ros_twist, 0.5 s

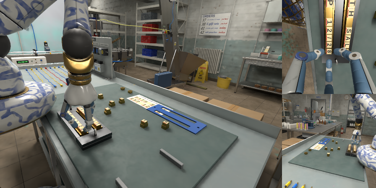R 261 -258 73, 0 12 -99, 89 -46 -6, 30, tips 0 -23 146, 20 11 146, -20 11 146. Base. Camera 123 -698 346, 61 71 -35, 76 -64 4

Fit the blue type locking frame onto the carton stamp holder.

twist: {linear: {x: 0.001, y: 0.001, z: 0.019}, angular: {x: 0.00, y: 0.00, z: 0.00}}
gripper: {position: 0.030}
thumb: {thumb_x: 0.000, thumb_y: 0.000, thumb_z: 0.000}
index: {index_x: 0.000, index_y: 0.000, index_z: 0.000}
middle: {middle_x: 0.000, middle_y: 0.000, middle_z: 0.000}
cmd_vel: {linear: {x: 0.000, y: 0.000}, angular: {z: 0.000}}
